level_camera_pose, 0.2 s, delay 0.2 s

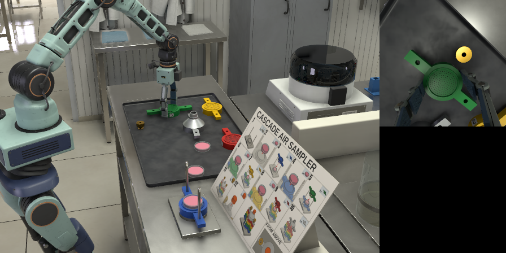R -95 884 1831, -1 100 0, 35 1 94, 80. Base. Camera 910, -1 47 88, 100 1 0
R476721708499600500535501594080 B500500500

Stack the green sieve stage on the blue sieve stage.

R477714707499600500535500594068
